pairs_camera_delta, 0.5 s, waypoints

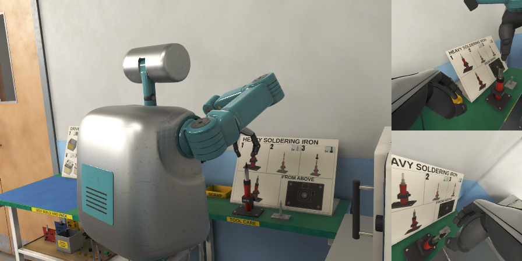R 194 89 1450, 10 97 20, 99 -7 -15, 37, tips 15 21 124, 21 73 125, 4 73 125. L 16 126 1564, 45 88 -17, -72 24 -65, 21, tips 15 -29 124, 21 -65 126, 4 -65 125. Base. Camera 586, -7 -98 -17

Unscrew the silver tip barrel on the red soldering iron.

R: position x=+7 y=+81 z=+19 rotation rx=+0.3 ry=+29.0 rz=+7.3 grip=+1 thumb thumb_x=+0 thumb_y=+1 thumb_z=+0 index index_x=+0 index_y=+1 index_z=+0 middle middle_x=+0 middle_y=+0 middle_z=+0 | L: position x=+0 y=+0 z=+0 thumb thumb_x=+0 thumb_y=+1 thumb_z=+0 index index_x=+0 index_y=+0 index_z=+0 middle middle_x=+0 middle_y=+0 middle_z=+0 | base forward=+0 left=+0 turn_left=+0.0
